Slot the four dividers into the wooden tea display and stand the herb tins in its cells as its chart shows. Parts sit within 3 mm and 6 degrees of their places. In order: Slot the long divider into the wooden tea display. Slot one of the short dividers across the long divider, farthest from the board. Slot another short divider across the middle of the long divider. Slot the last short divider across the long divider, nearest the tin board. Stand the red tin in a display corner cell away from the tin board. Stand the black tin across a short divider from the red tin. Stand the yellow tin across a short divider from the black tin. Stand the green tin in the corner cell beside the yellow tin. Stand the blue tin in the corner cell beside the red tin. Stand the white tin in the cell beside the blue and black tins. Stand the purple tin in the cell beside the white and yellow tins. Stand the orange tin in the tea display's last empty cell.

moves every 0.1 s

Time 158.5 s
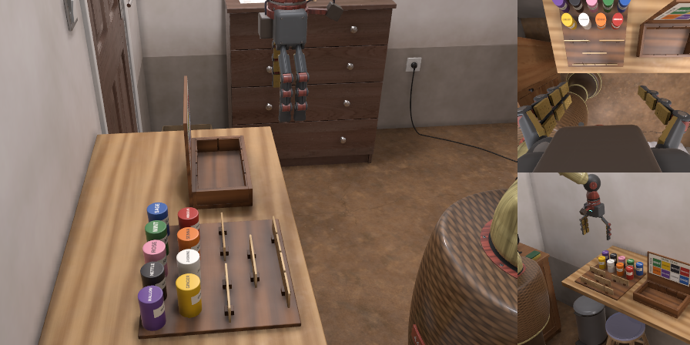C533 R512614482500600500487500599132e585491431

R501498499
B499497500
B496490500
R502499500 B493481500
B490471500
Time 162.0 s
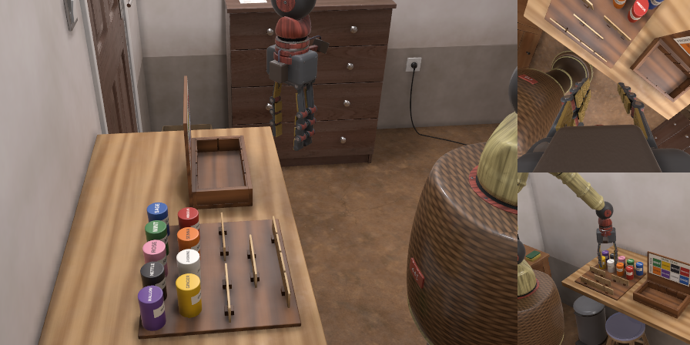C533 R516643503500600500428500570054e582497473

R498523480500481501460
R498523480500481501467
R498523480499480500500
R497523480499480500500
R496523481500481501500
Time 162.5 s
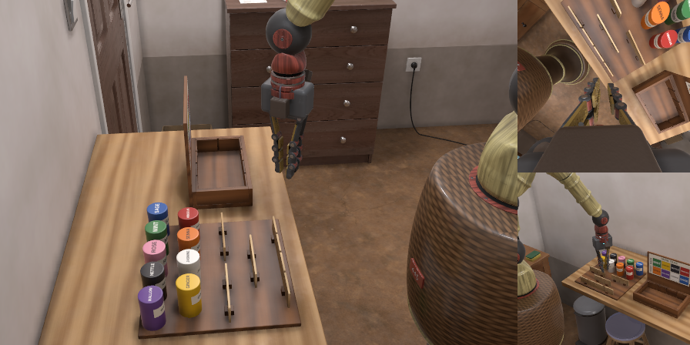C533 R514656493501600500408500540016e573502472

R498523481500481501500
R498523481500481500500
R498524481499481500500
R497525481499480501500
R498525482500481501500
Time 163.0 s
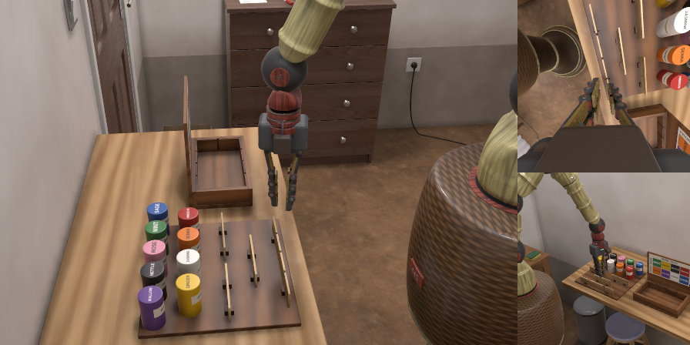C533 R512669483500600500400500506016e563509471

R498527482500483501500
R498528483500487500500
R499523489500492500500
R500516495
R501507499
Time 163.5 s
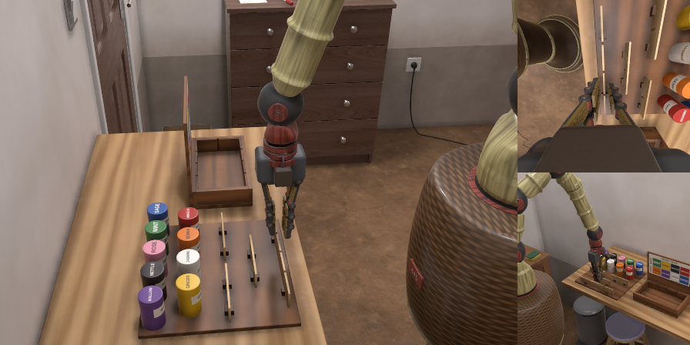C533 R511682477501600501401501490016e553517469

hold
hold
hold
hold
hold
R501498500
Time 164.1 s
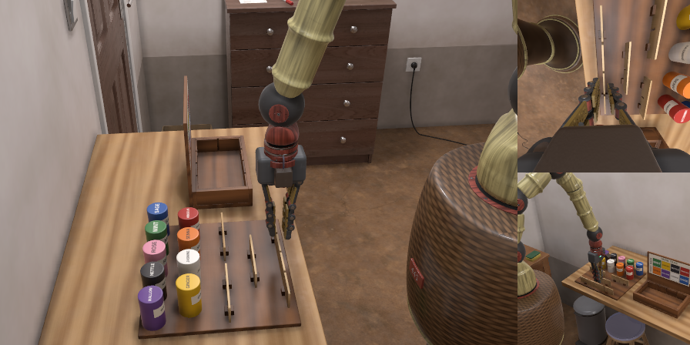C533 R511682477500600501400500490016e553517469

R501497500
hold
hold
hold
R501506501
R501514502499500501500
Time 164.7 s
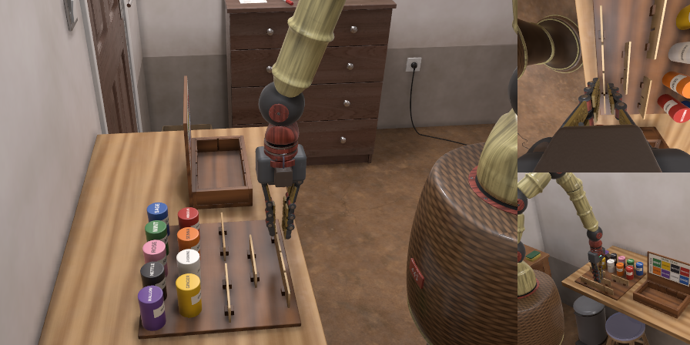C533 R511682477500600501400500490016e553518469

R501520502
R501521502499500500484
R501517501500500500500
R501511500
R502505499
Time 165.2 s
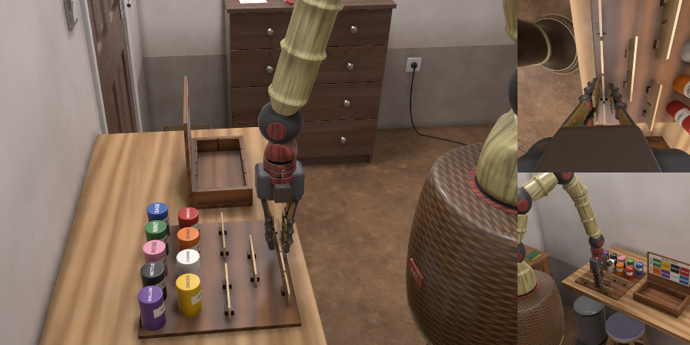C533 R510692478500600499400500490016e547525471

hold
hold
hold
hold
hold
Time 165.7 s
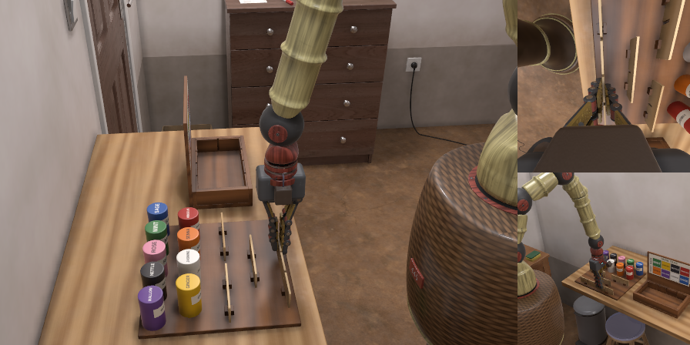C533 R511693478500600500400500490003e546525471

R501489500
R500479503
R494472516
R488472530
R482476542
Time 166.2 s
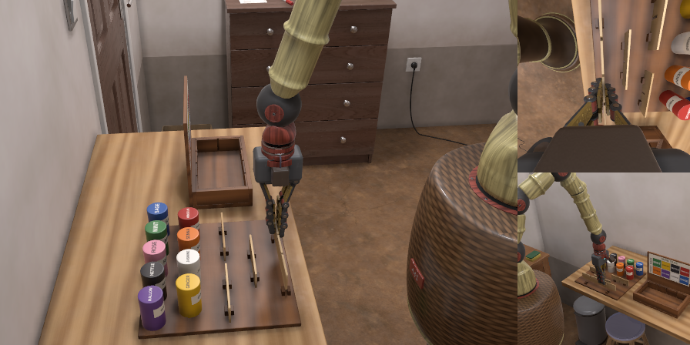C533 R508683484499600500400499490003e552520474

R481483547
R480488550500500500500
R480491550500500500500
R481491550500500500500
R481492549
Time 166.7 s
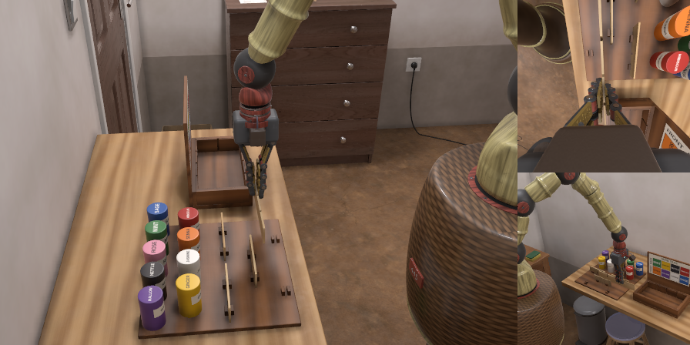C533 R498677510500600498400500490003e551522487

R481491549
R481492549500500500500
R480491549
R480492549
R480492549
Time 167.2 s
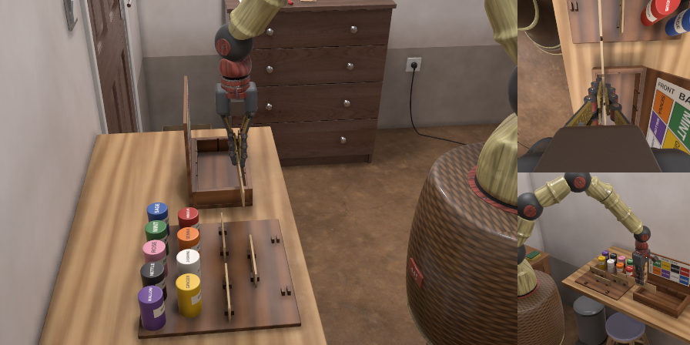C533 R487674536501600497400500490003e549529500

R481493549
R481496549500500501500
R481500547
R484507541
R488513531
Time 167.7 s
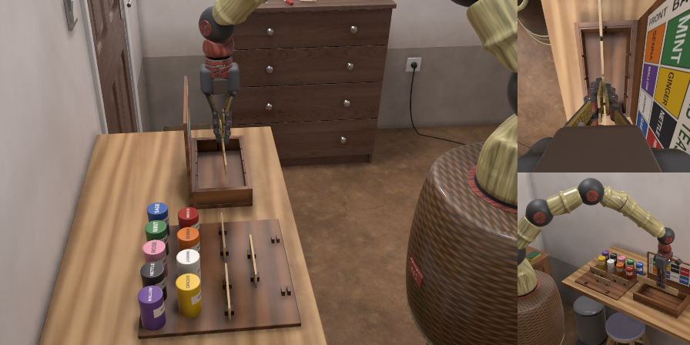C533 R477674561501600496401500490003e544541513

R495514516
R499511504
R501505498
hold
R501498499500500500500
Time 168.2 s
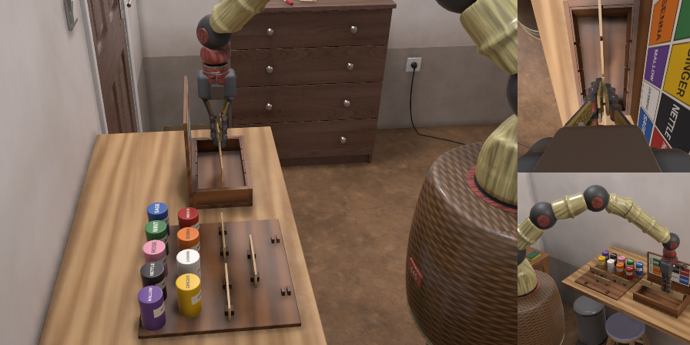C533 R476679566500600497401500490003e542547516

hold
hold
R501500498
R501502497500501501500
R501504497
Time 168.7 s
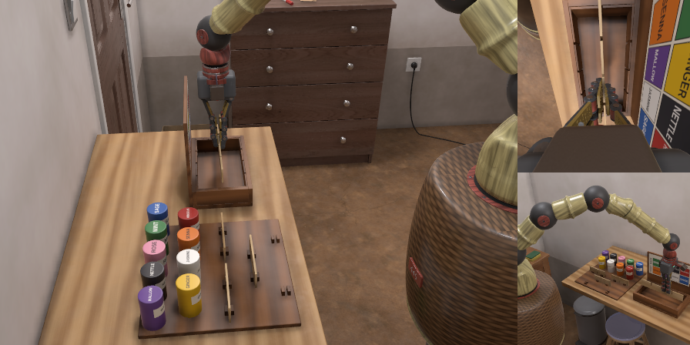C533 R476680565500600497400500490003e542547516

R501504499
R501502501
R501500502501500500500
R501500501502500501500
R501501499502500501500
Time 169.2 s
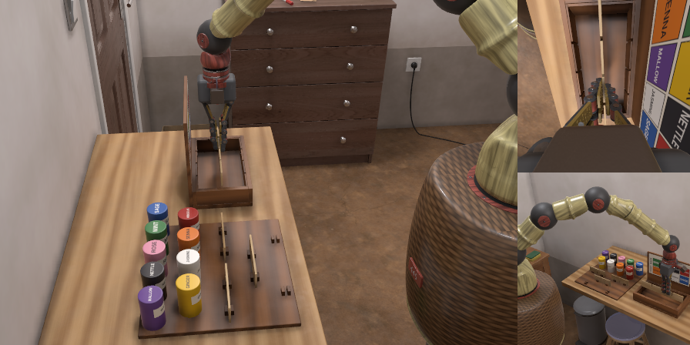C533 R475682566499600498400499491003e542549516

R501501499502500500500
R501501498502500500500
hold
hold
hold
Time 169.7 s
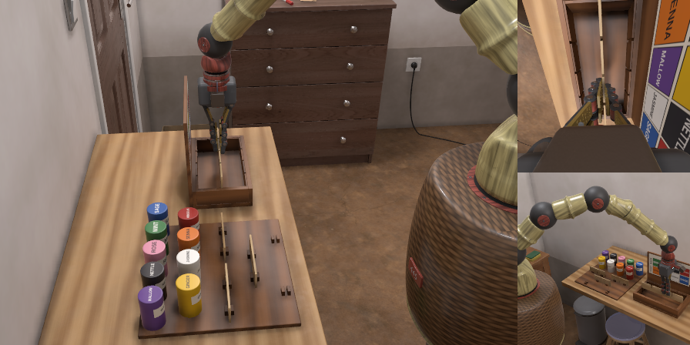C533 R475683565499600500400499491003e541548515

R502498499
hold
R503498498
hold
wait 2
R502504499
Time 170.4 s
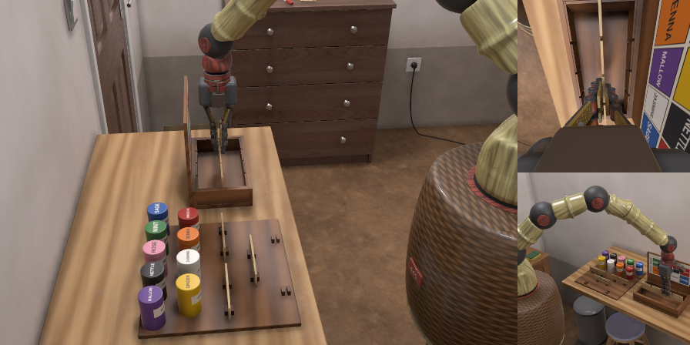C533 R476683565499600500400499491003e542548515

R502511499
R502516499
R502516499
R502512499
R503507499500500500510
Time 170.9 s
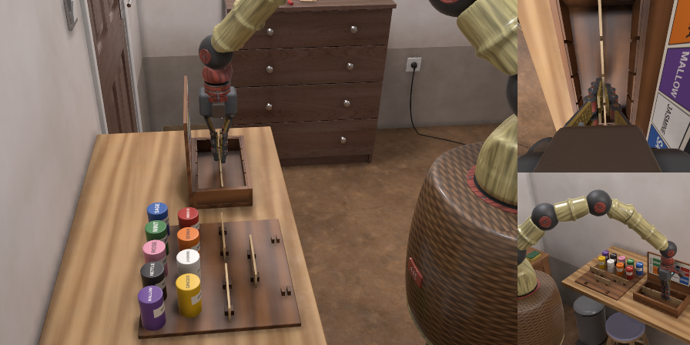C533 R476691565499600500400499491003e540553516

R503502499
hold
R502499499
hold
hold
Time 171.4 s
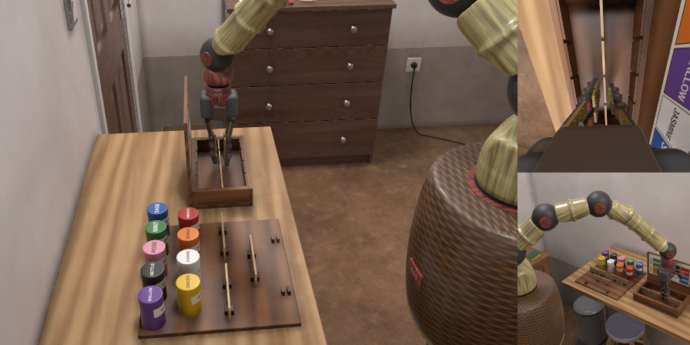C533 R476692565499600500400499491016e540554517

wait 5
R501497499
hold
hold
R501498499
hold
R501497499
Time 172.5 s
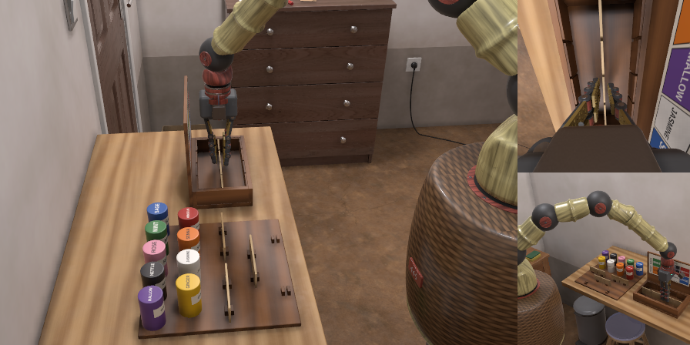C533 R476692565499600500400499491016e540554517

R501489499
R501480497
R503471486
R505470472
R506476459
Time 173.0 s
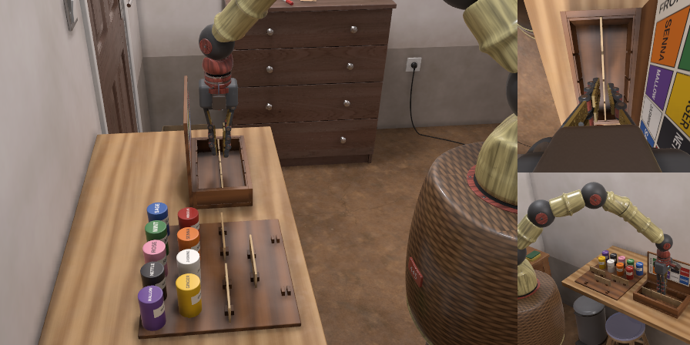C533 R477681558498600500400498491016e542544512

R507486451
R508494448
R507496448
R508497447499500499500
R508497447
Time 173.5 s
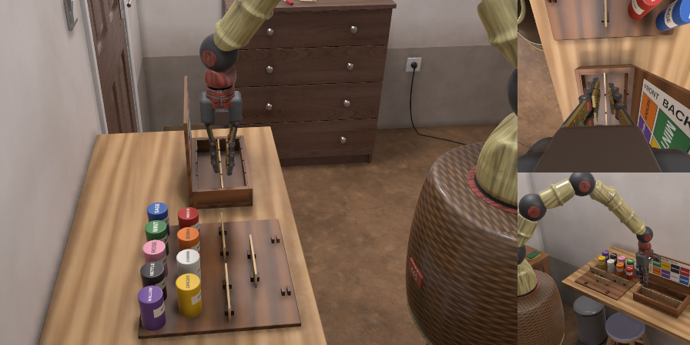C533 R480679531499600500400499491016e543533498

R507497447
R506498447
R503498447499500499500
R501499448
R499502455
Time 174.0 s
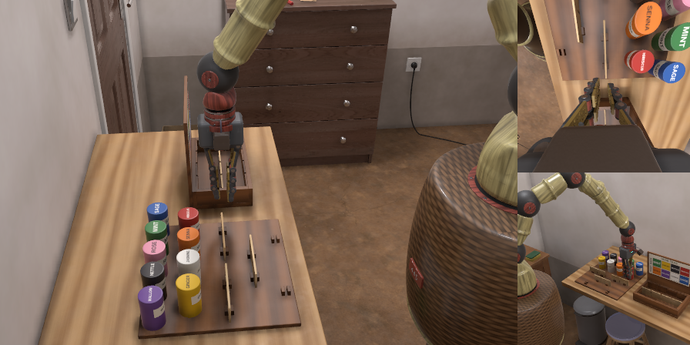C533 R481679504500600500400500491016e543528484

R498505464
R499508479
R500509491
R502506499
hold
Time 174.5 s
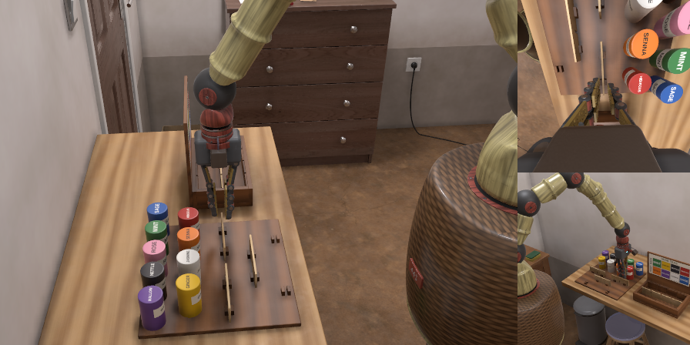C533 R480683496500600499400500491016e540530479

hold
R501498499
hold
hold
hold
R501499500
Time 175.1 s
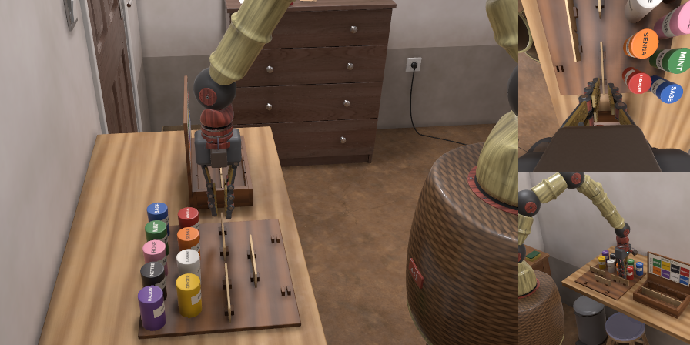C533 R480683496500600499400500491016e540530479

hold
R501499499
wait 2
R501504499
R502510499501499500500
R503517499
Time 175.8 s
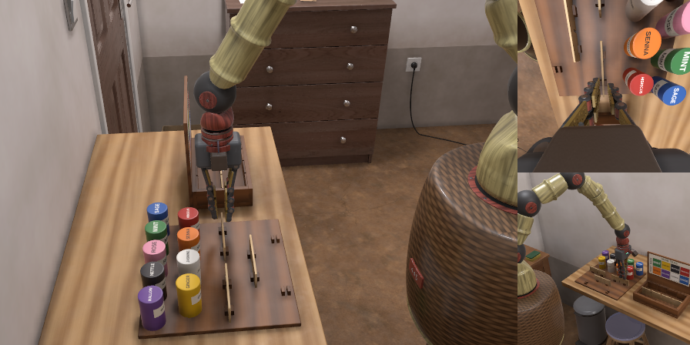C533 R480686496501600500400500490016e539532479

R501517499501500500484
R501514499
R501508500500500501500
R502503499
R502500499
